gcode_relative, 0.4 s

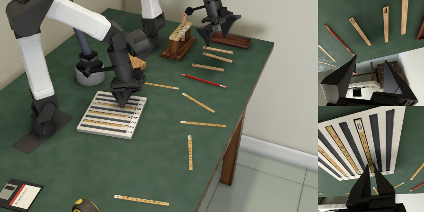R 198 -89 824, 26 7 -96, -33 95 -2, 14. L 336 303 912, 42 -4 -91, 40 91 14, 75. Camera 837 -940 1626, -40 68 -61, 86 51 1

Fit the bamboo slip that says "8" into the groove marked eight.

T1 G91 G1 X-0.2 Y3.0 Z9.9 A-0.7 B0.4 C-0.4 S23.9
